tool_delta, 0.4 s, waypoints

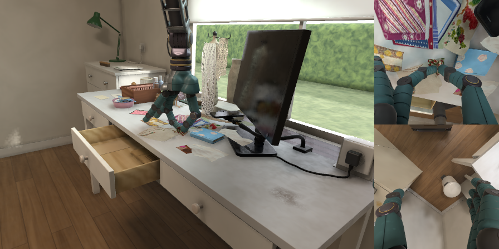R 272 161 157, 0 100 0, 15 0 99, 202, tips 0 -119 232, 37 116 235, 0 116 235, -37 116 235. L -16 368 1009, 2 100 -2, 83 -3 -55, 0, tips 0 18 229, 37 -159 211, 0 -10 228, -37 -159 211. Camera 1145, 1 34 94, 100 -3 0

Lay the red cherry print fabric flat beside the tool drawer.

R500500500500500500500 L494503461502500500500t500491497i500493493m500510495r500493493
